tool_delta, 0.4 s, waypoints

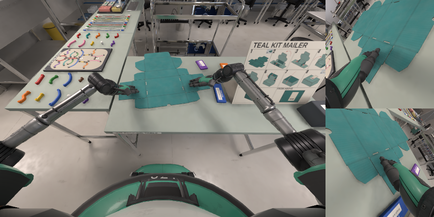R 236 499 432, 9 99 -11, -58 14 80, 30, tips 55 104 74, 26 141 100, 2 156 99, -17 144 97, -40 123 85. L -200 498 366, -5 99 -14, -30 -15 -94, 30, tips 55 -104 75, 26 -141 100, 4 -156 99, -17 -145 98, -40 -121 88. Base. Head 0 50. Camera 1282, 0 84 54, 100 0 0

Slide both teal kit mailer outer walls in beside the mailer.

R535448514504500496487t500500500i502504494m503493507r500500501l500500500 L488537512496497522487t500500500i501496495m502508509r500500500l499498497 B500500500
